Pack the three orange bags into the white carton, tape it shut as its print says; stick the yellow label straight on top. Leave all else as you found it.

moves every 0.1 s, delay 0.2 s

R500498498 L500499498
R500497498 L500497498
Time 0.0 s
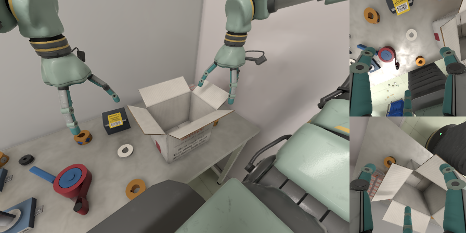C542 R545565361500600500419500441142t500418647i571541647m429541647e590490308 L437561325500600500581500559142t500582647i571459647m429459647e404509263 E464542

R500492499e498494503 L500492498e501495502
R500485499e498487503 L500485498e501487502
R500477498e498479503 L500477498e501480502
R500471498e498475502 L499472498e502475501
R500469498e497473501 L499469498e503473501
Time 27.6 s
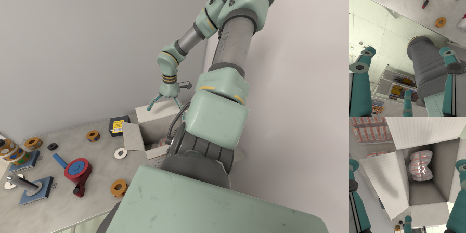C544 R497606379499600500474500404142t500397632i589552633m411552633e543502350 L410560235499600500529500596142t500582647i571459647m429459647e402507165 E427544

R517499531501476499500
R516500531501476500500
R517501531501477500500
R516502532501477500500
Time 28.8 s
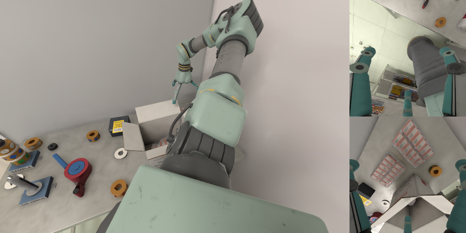C544 R513611413499600499555500416142t500397632i589551633m411552633e546518359 L410560235499600500529500596142t500582647i571459647m429459647e402508164 E427544

R512551522501483500500
R509559516501488500500
R507563511501491499500
R506560509501492499500
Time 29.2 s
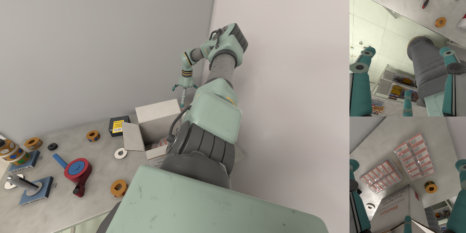C544 R518629423499600499574500433142t500397632i589551633m411552633e542536366 L410560234499600500529500596142t500582647i571459647m429459647e402508164 E427544

R505548507501493500500
R504534505
R502518502501498500500
hold
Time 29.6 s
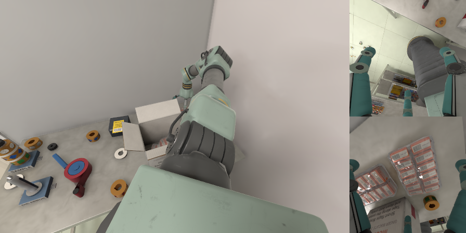C544 R520648427499600499580500440142t500397632i589551633m411552633e537551369 L410560234499600500529500596142t500582647i571459647m429459647e402508164 E427544

hold
hold
hold
R502505496500503500500
R504513494500507500500
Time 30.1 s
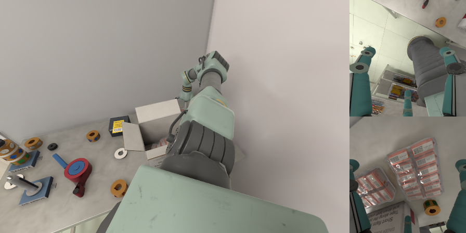C544 R520650427500600500580500440142t500397632i589551633m411552633e537552370 L410560234499600500529500596142t500582647i571459647m429459647e402508164 E427544

R506525490500511500500
R507531488500514500500t500505504i496498503m503498502
R505533490500511500500t500512510i489494509m510494508
R503530494t500512509m510494508
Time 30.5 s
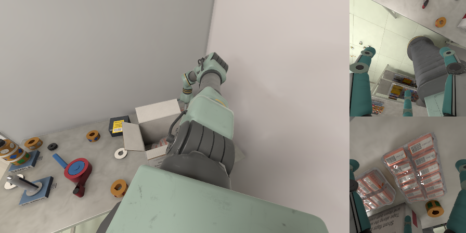C544 R521656425500600500574500433142t500397632i589551633m411552633e536556370 L410560234499600500529500596142t500582647i571459647m429459647e402508164 E427544

R501525497501502500500t500512508i490494507m509494507
R501520498t500512507i488493507m511493508
R501514498t500511506i488493507m511493507
Rt500510504m512494505
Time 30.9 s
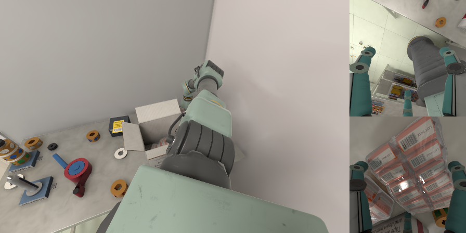C544 R522667424500600500569500427142t500409642i580546640m420546640e533563370 L410560234499600500529500596142t500582647i571459647m429459647e402508164 E427544

Rt500510502i490494504m513493503
Ri489494503
Rm509495502
R500502497m504498502
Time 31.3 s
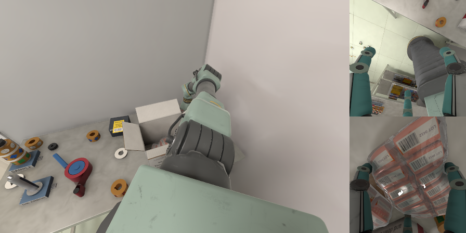C544 R523669424500600501569500427142t500418645i574542644m429541644e533565371 L410560235499600501529500596142t500582647i571459647m429459647e402508165 E427544

Rt500506501i495498502
Rt500509501
Rt500513501
Rt500510502i494497503m505497502
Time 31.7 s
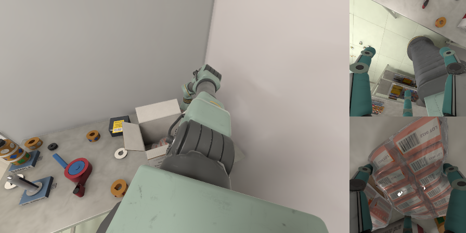C544 R523669424500600501569500427142t500420645i572541644m430541645e533565370 L410560235499600500529500596142t500582647i571459647m429459647e402508165 E427544

Rt500509504i481490506m518490505
Rt500518504i467481506m532482505
Rt500527504i457476504m541476503
Rt500525502i461479501m537479501
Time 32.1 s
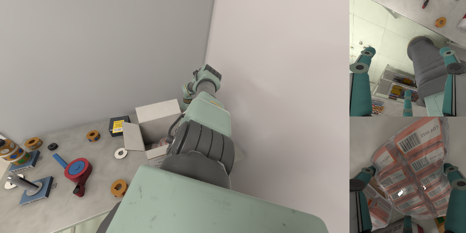C544 R523669424500600501569500427141t500426646i571540645m431540645e533565370 L410560235499600500529500596142t500582647i571459647m429459647e402508165 E427544

Rt500521500i467482498m530483498
Rt500519498i472484495m524488495
Rt500522495i472484492m524488492
Ri478488493m518491493
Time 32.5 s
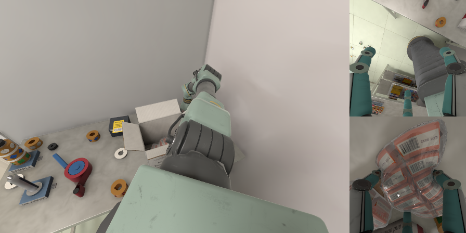C544 R523669424500600501569500427087t500444649i545526649m459522649e533565370 L410560235499600500529500596142t500582647i571459647m429459647e402508165 E427544

Rt500514496i484491495m512495495
Rt500513498i486492497m510495497
Rt500509499i490494498m507497499
Rt500507500i492496499m505498500
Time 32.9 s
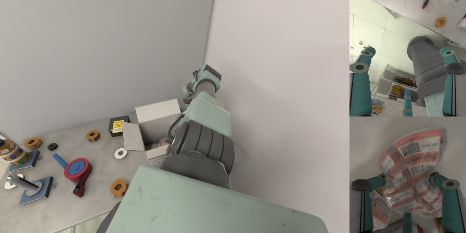C544 R522670424500600501569500427069t500455646i538522646m465519646e533565370 L410560234499600500529500596142t500582647i571459647m429459647e402508164 E427544

R500497498t500505499i493496499m504499499
R500490498t500505500i494497500m503499500
R500482499499500501500t500501500i498499500m502500500
R500471500t500506499i492495499m508496499
R501461502t500513498i484490497m516492496
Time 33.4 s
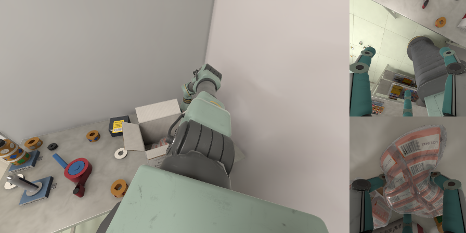C544 R522667423500600500569500427076t500453647i541524647m462521647e534563370 L410560234499600500529500596142t500582647i571459647m429459647e402508164 E427544

R503447505t500521495i473484492m526486491
R505437507t500524494i468481489m529485488
R505430505t500518495i475485492m522489492e515462494
R503428503t500511498i484490496m513494497
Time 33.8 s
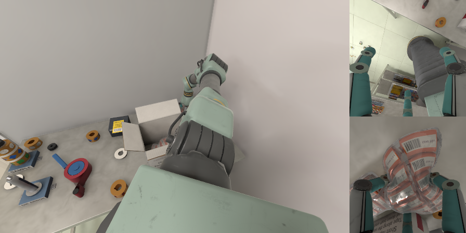C544 R523652425499600500569500427056t500463645i534520646m472514644e537551369 L410560234499600500529500596142t500582647i571459647m429459647e402508164 E427544

R502428500t500507500i489494498m507498500
R501428499t500504500i492496498m505499500
R501429498t500503500i493496499m504500500
R501429498i494496498m504500499
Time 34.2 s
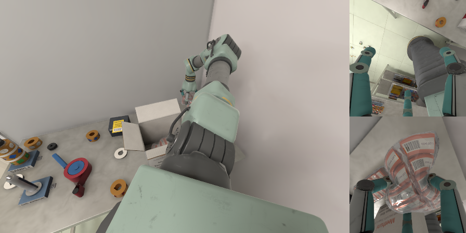C544 R523629426499600500569500427053t500464646i533519647m473513646e542539367 L410559234499600500529500596142t500582647i571459647m429459647e402507164 E427544

R501431498t500503500i494496499m503500500
R501434498t500503500i495496499
R500447498m503500500
R500460498t500503499i495496498m503500499
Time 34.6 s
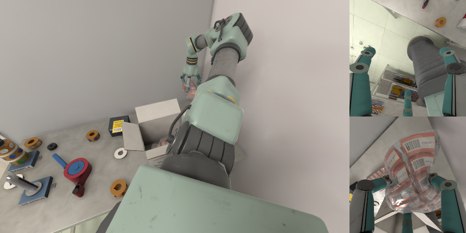C544 R523603426499600500569500427059t500462647i536522648m471515647e544523361 L410559234499600500529500596142t500582647i571459647m429459647e402507164 E427544

R500478498
Rt500503499m503500499
R501496498
Ri494495499
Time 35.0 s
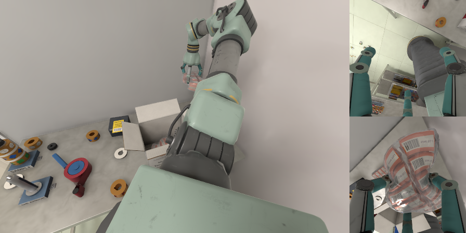C544 R523593426499600500569500427061t500461647i537522647m470516647e543518360 L410559234499600500529500596142t500582647i571459647m429459647e402507164 E427544

hold
Rm503500500
R501497498500500499500
Ri494496499
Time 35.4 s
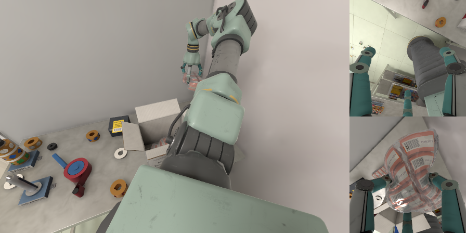C544 R523593426499600499569500427062t500461647i537522648m470516647e543518360 L410559234499600500529500596142t500582647i571459647m429459647e402507164 E427544

R501497498t500503500m503500499e502508503
Re508514503
Re511518503
Re511520504
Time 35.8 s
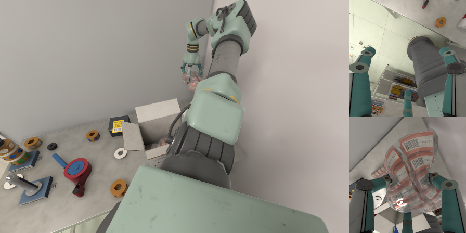C544 R523593426500600499569500427062t500461647i537523648m470516647e544520360 L410559234499600500529500596142t500582647i571459647m429459647e402507164 E427544

Rt500503499e510521504
Re508521504
Re506521504
Re505521504
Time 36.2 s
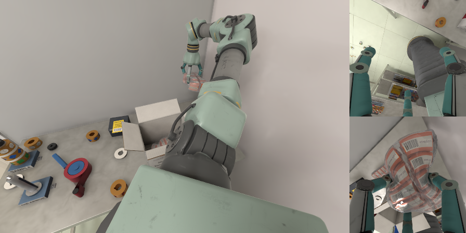C544 R523593426500600499569500427062t500461647i538523648m470516647e548525360 L410559234499600500529500596142t500582647i571459647m429459647e402507164 E427544

Re504521504
R501497498e502521505
Re501520504
Re500520504
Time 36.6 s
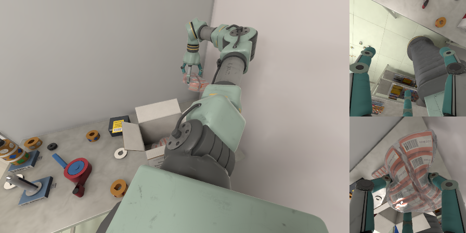C544 R523593426500600499569500427062t500461647i538523648m470516647e552534361 L410559234499600500529500596142t500582647i571459647m429459647e402507164 E427544

Re499519504
Re497518505
Re496516505 L501499498
hold
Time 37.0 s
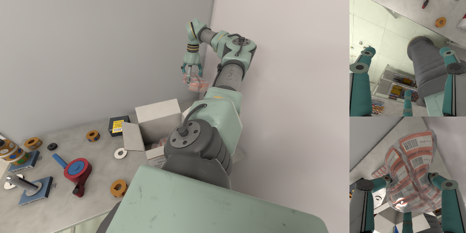C544 R523593426500600499569500427062t500461647i538523648m470516647e552541362 L410560234499600500529500596142t500582647i571459647m429459647e402507164 E427544

hold
hold
hold
hold
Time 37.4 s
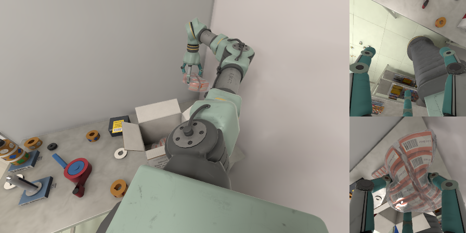C544 R523593426500600499569499427062t500461647i538523648m470516647e552543363 L410560234499600500529500596142t500582647i571459647m429459647e402507164 E427544

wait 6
R498496493500503500500
R495496488500507500500
R491496479500512500500
R487496472501516500500
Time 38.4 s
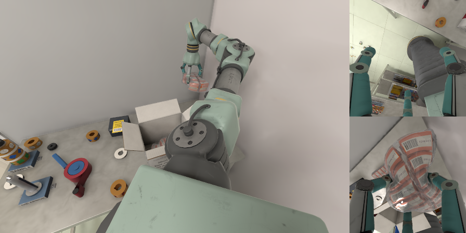C544 R522593425500600499566499425062t500461647i538523648m470516647e553543362 L410560234499600500529500596142t500582647i571459647m429459647e402507164 E427544

R485496466500520499500
R483496464500521500500
R483496464500522500500
R482497464500522500500e508509496
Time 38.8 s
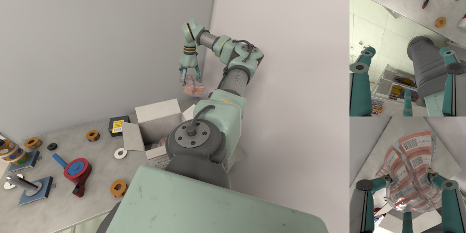C544 R517593415500600500548500412062t500461647i538523648m470516647e559544359 L410560234499600500529500596142t500582647i571459647m429459647e402507164 E427544

R482497464499522500500e505511498
R482497465499522500500
R483496465500522500500
R483496464500522499500
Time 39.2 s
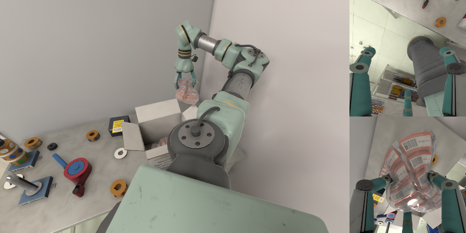C544 R510593403500600500522500403062t500461647i538523648m470516647e563547357 L410559234499600500529500596142t500582647i571459647m429459647e402507164 E427544

R483497464500522499500
R483497464499522500500
R482498464499522500500
R482500464499522500500e494512505
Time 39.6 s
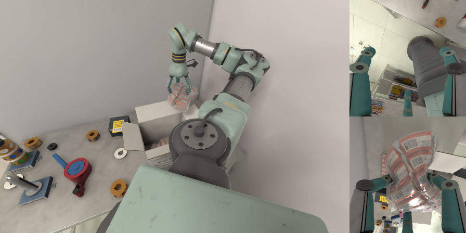C544 R504592390500600501495501400062t500461647i538523648m470516647e564549357 L410559234499600500529500596142t500582647i571459647m429459647e402507164 E427544

R482502464500522500500
R483504465500522500500
R483506465500522500500
R483507464499522500500
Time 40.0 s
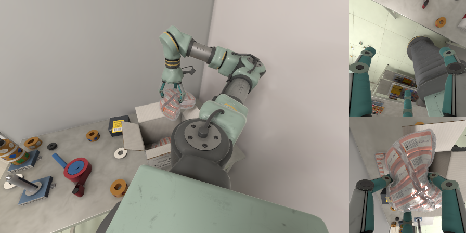C544 R497593378500600501468501405062t500461647i538523648m470516647e562553358 L410559234499600500529500596142t500582647i571459647m429459647e402507164 E427544

R483508465499522500500
R484508467499521500500
R487507473499517500500e487509507
R491504480499512500500
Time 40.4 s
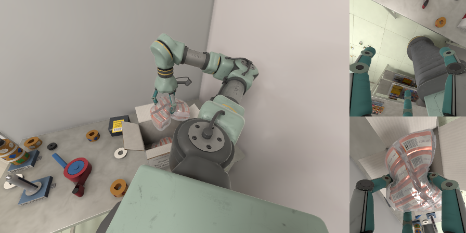C544 R490597366501600501444501417062t500461647i538523648m470516647e558556361 L410559235499600500529500596142t500582647i571459647m429459647e402507164 E427544

hold
R499499495
hold
hold
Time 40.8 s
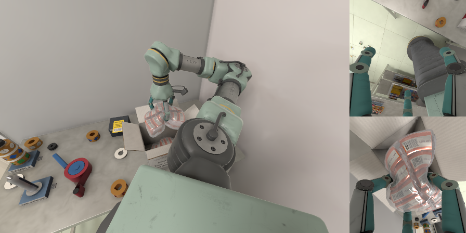C544 R488600362501600500436501423062t500461647i537523648m470516647e556559362 L411560235499600500529500596142t500582647i571459647m429459647e402507165 E427544

hold
hold
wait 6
R501497498
hold
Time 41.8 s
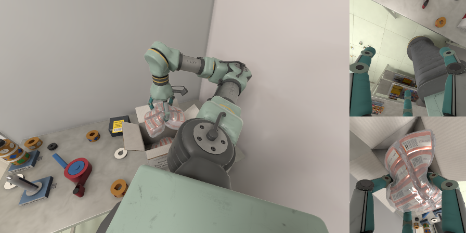C544 R488600361501600500436500423062t500461647i537523648m470516647e556559362 L410560235499600500529500596142t500582647i571459647m429459647e402507164 E427544

hold
hold
hold
hold
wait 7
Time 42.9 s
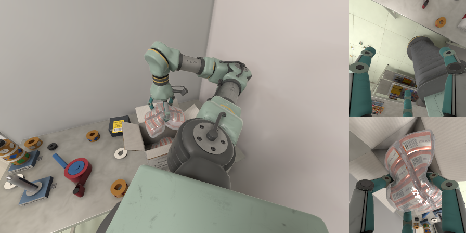C544 R488600361501600500436500423062t500461647i537523648m470516647e556559362 L410560235499600500529500596142t500582647i571459647m429459647e402507164 E427544

hold
hold
hold
hold
hold
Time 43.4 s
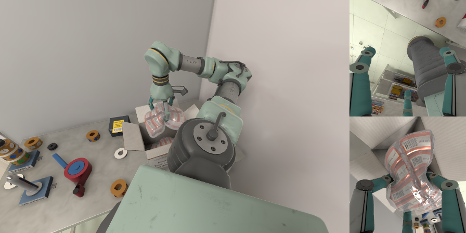C544 R488600361501600500436500423062t500461647i537523648m470516647e556559362 L410560235499600500529500596142t500582647i571459647m429459647e402507164 E427544

hold
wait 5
R501506498
R501516499
R501531499
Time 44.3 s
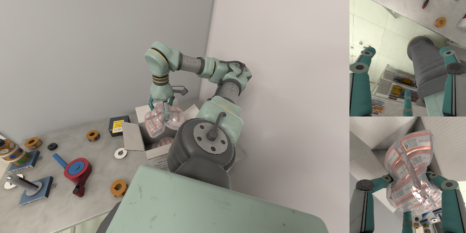C544 R488600361501600500436500423062t500461647i537523648m470516647e556559362 L410560235499600500529500596142t500582647i571459647m429459647e402507164 E427544

R500541499
R500548498e505513497
R501551498
R501551499500500501500
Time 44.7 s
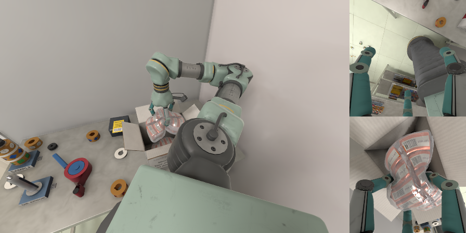C544 R488612362501600500436500423062t500461647i537523648m470516647e557561361 L410560235499600500529500596142t500582647i571459647m429459647e402507165 E427544

R501551499
R501550499
R501547498
R501539499e489495507
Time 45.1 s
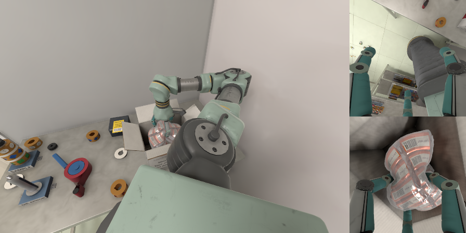C544 R488632362500600500436500423062t500461647i537523648m470516647e557564360 L410560235499600500529500596142t500582647i571459647m429459647e402507164 E427544

R500531499e486490509
R500523499e485489509
R500518498t500502500m502500500e486491508
R501511498t500493502i503500501m493505502e492494505
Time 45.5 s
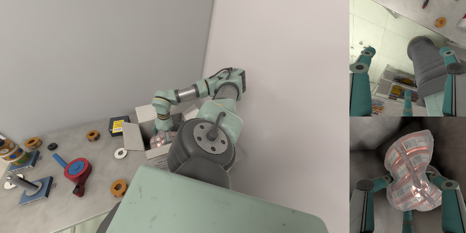C544 R488645362500600500436500423062t500461647i537523648m470516647e554563362 L410559235499600500529500596142t500582647i571459647m429459647e402507164 E427544

Rt500475503i519510502m476515503e494497503
Rt500467500i529516499m467522499
Rt500468497i527515497m468520496
Rt500475494i516509497m475517493
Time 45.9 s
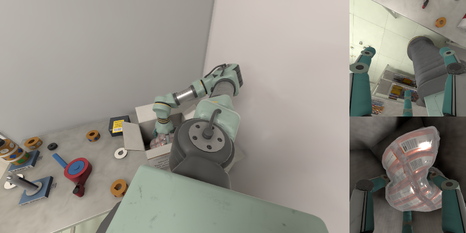C544 R488651362500600500436500423089t500446650i547527650m456524650e551560364 L411559235499600500529500596142t500582647i571459647m429459647e402507165 E427544

Rt500487497m483512494
Rt500498500m492506497
Rt500503501m503498501
Rt500504501m507495503
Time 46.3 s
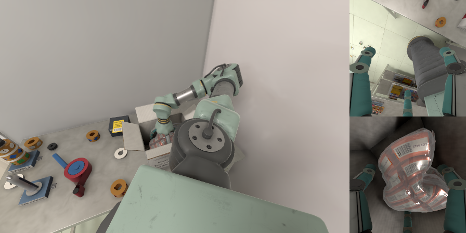C544 R488651362500600500436500423142t500417645i568539647m426543644e551560364 L410560235499600500529500596142t500582647i571459647m429459647e402507165 E427544

hold
Rt500502500
hold
hold
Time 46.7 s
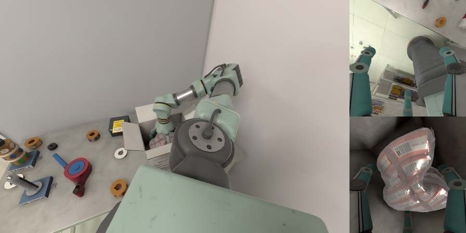C544 R488651362500600500436500423141t500422646i568539647m431540646e551560364 L410560235499600500529500596142t500582647i571459647m429459647e402507165 E427544

Rm502499500
Rm502499501
hold
R501496499t500494500i504503499m497502500
R501489499m496502500e501496500
R501482498t500493498i505503498m494503498e504494499
R501476498t500494497i506503497m494503497e506493498
R501469498501501500500e509496496
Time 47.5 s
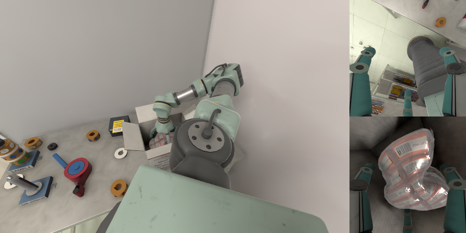C544 R488648362500600500436500423142t500416646i572542646m428542646e552559364 L411560235499600500529500596142t500582647i571459647m429459647e402507165 E427544

R501459499m498502498
R501449499
R501442499
R501438500
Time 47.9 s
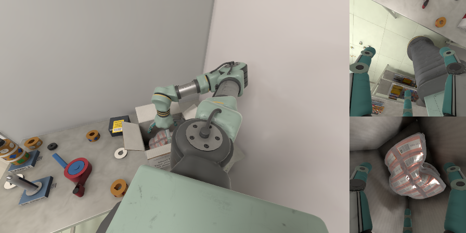C544 R488637362500600501435500424142t500412643i576544643m424544644e555558362 L410559235499600500529500596142t500582647i571459647m429459647e402507165 E427544

R500436501e503496499
R498442510t500494496i506503496m494503496
R493456527t500486489i513508490m486508490
R489472544m487507490
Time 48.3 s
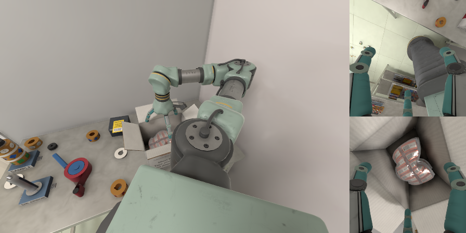C544 R488616362500600501435500424142t500411643i576544643m424544643e558556360 L410559235499600500529500596142t500582647i571459647m429459647e402507165 E427544

R486485555500501500500t500491493
R485493559
R485497560500502500500
R485498560
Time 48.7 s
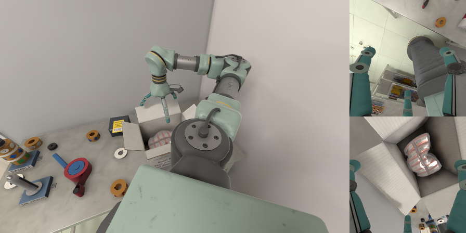C544 R483606381500600500435500424142t500397632i589552634m411551633e552553364 L410559235499600500529500596142t500582647i571459647m429459647e402507165 E427544

R486498561
R486498561502501500500
R486499560
R486505558501502500500
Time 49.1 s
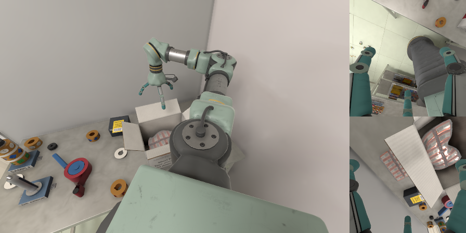C544 R478606403500600499434499425142t500397632i589552633m411552633e539553369 L411559235499600500529500596142t500582647i571459647m429459647e402507164 E427544

R487516554
R489531545
R493545531502501500500
R496555519
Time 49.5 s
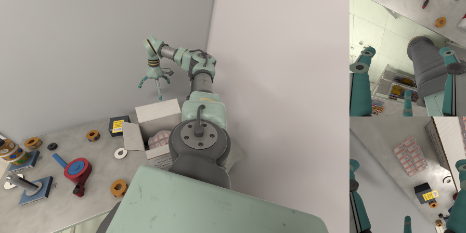C544 R473611423500600499432499426142t500397632i589552633m411552633e523554373 L411559234499600500529500596142t500582647i571459647m429459647e402507164 E427544

R498560512e475518500
R499560509
R498558509
R498551507
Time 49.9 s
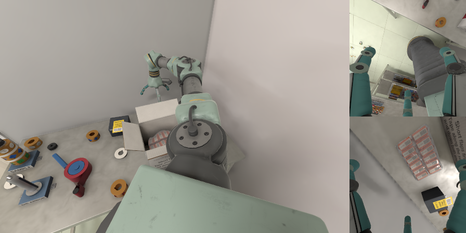C544 R472632429500600500432500427142t500397632i589552633m411552633e513560373 L411559234499600500529500596142t500582647i571459647m429459647e402507164 E427544

R499540505
R500525502
hold
hold
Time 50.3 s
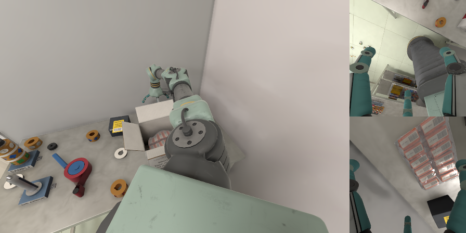C544 R472649432500600500432500427142t500397632i589552633m411552633e503569371 L411559234499600500529500596142t500582647i571459647m429459647e403507164 E427544

hold
hold
R501498498
hold
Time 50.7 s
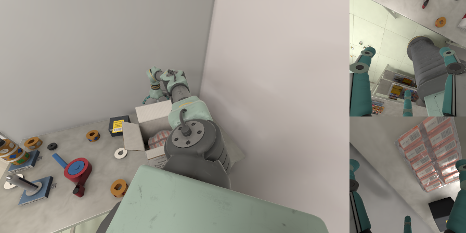C544 R471649432500600500432500427142t500397632i589552633m411552633e502570371 L411559234499600500529500596142t500582647i571459647m429459647e402507164 E427544

hold
R503503492
R506508484
R510515476500499500500
